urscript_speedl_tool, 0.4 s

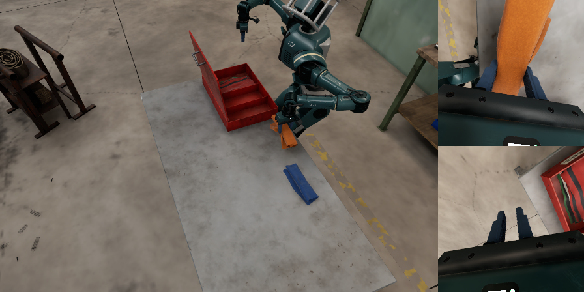R 123 1133 1784, 0 100 0, 0 0 -100, 20. L 311 1226 1082, 0 100 0, -96 0 -28, 46. Base. Camera 1319, -2 78 62, 100 3 0

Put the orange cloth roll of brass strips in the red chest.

speedl(in_tool([0.000, 0.000, 0.000, 0.00, 0.00, 0.00]), a=5) # right
rq_move(209) # right
speedl(in_tool([-0.050, 0.022, -0.101, 0.00, 0.00, 0.32]), a=5) # left
rq_move(167) # left
set_base([0.000, 0.000, 0.000])
